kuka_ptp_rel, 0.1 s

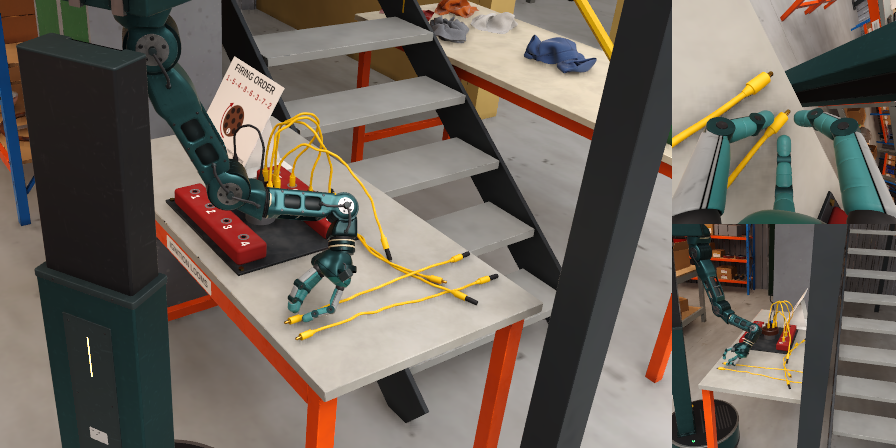R joints 52 18 63 -41 -89 -155, 161 -297 893, -66 35 -67, 11 92 37, 29, tips 0 -23 152, 20 11 152, -20 12 152. Torso joints 827. Base. Camera -1161 -924 1952, 80 34 -50, 42 -91 6

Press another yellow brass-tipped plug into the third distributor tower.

PTP_REL {A1 0.06, A2 0.10, A3 -1.05, A4 -0.06, A5 0.60, A6 0.51}
GRIP(28.9)
